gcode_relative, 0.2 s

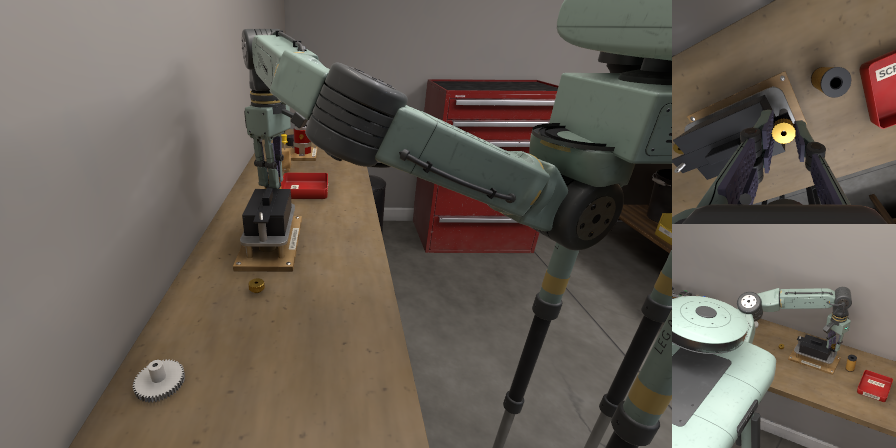R 703 -243 120, -1 0 -100, -40 -92 0, 24. Base. Camera 570 534 406, 0 -89 -46, -100 0 1

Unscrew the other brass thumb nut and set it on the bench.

G91 G1 X-0.2 Y-0.4 Z-0.8 A0.0 B0.1 C23.8 S17.9
